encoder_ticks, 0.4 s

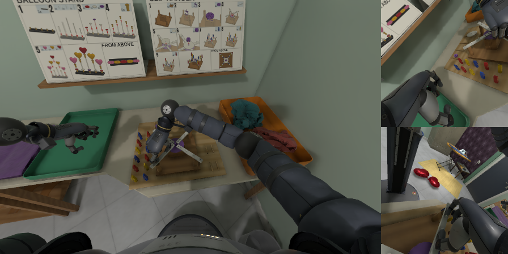R joints 61 -1 -69 73 92 -90 -74, 406 127 120, 0 0 -100, -81 59 0, 24, tips 16 20 107, 17 73 107, 6 45 63, -10 42 56, -22 42 51. L joints 110 101 -115 118 86 -49 -4, 425 422 190, 1 0 -100, -93 37 -1, 30, tips 16 -16 107, 16 -78 107, 7 -43 74, -10 -40 66, -21 -39 60. Torso joints 707. Base. Head 0 49. Camera 128 0 636, 66 0 -75, 0 -100 0
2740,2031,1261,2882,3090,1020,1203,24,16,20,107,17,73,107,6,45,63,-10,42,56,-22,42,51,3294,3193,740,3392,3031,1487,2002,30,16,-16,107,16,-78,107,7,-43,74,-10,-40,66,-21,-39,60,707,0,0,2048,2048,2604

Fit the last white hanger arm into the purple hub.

2731,2031,1256,2873,3083,1028,1191,9,17,25,105,18,67,105,6,45,63,-10,42,56,-21,41,51,3294,3194,740,3392,3031,1487,2002,30,15,-16,107,16,-78,107,7,-44,73,-10,-40,66,-21,-39,60,707,0,0,2048,2048,2604
